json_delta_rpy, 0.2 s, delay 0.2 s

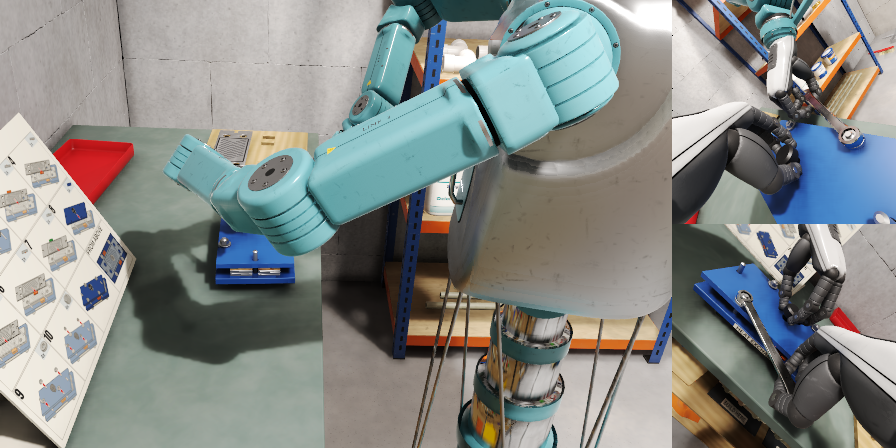R 413 -87 43, 1 0 -100, 90 43 1, 0, tips 18 38 106, 19 50 107, 7 44 68. L 485 1 72, -1 -27 -96, 7 96 -27, 20, tips 17 -32 122, 26 -65 126, 5 -67 125. Base. Camera 52 929 635, 26 -84 -49, -95 -32 5

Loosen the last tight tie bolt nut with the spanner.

{"left": {"position": {"x": 0.9, "y": -0.7, "z": 3.6}, "grip": 0.05, "thumb": {"thumb_x": -0.5, "thumb_y": 3.8, "thumb_z": 2.4}, "index": {"index_x": 0.7, "index_y": -2.2, "index_z": 1.1}, "middle": {"middle_x": -0.1, "middle_y": -2.4, "middle_z": 0.8}}}
